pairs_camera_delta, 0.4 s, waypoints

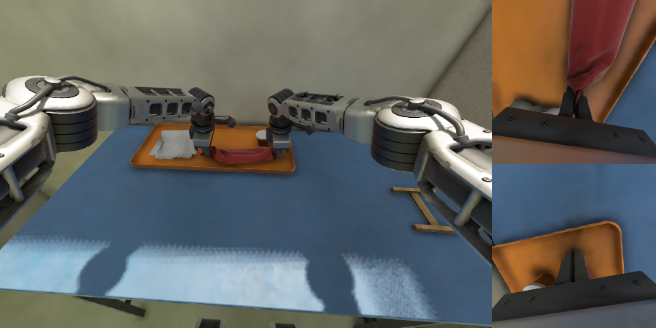R 118 -34 653, 11 60 79, -6 80 -60, 5. L -137 -40 660, -7 59 80, -5 80 -60, 5. Base. Camera 460, 0 -70 -71

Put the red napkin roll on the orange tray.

R: position x=+1 y=-10 z=-12 grip=+29 | L: position x=+0 y=-10 z=-12 grip=+29 | base forward=+0 left=+0 turn_left=+0.0
